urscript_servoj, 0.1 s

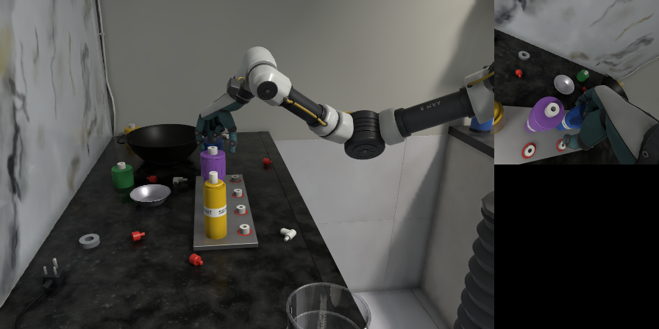R joints 40 49 85 21 -95 38, 500 -604 169, 0 1 -100, 62 -78 -1, 43, tips 15 6 124, 17 85 126, 6 43 74, -10 40 66, -21 39 60. Torso joints 323. Base. Camera 904 256 503, -46 -81 -37, -87 50 0
servoj([0.6952, 0.8578, 1.4781, 0.3584, -1.6626, 0.6570])
rq_move(141)
set_thumb([0.015, 0.006, 0.124])
set_index([0.017, 0.085, 0.126])
set_middle([0.006, 0.043, 0.074])
set_ring([-0.010, 0.040, 0.066])
set_little([-0.021, 0.039, 0.060])
set_torso([0.323])
set_base([0.000, 0.000, 0.0000])

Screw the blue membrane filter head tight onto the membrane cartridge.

servoj([0.6776, 0.9656, 1.4028, 0.5512, -1.5231, 0.4757])
rq_move(140)
set_thumb([0.015, 0.009, 0.124])
set_index([0.016, 0.088, 0.125])
set_middle([0.006, 0.044, 0.074])
set_little([-0.022, 0.039, 0.059])
set_base([0.000, 0.000, -0.0001])
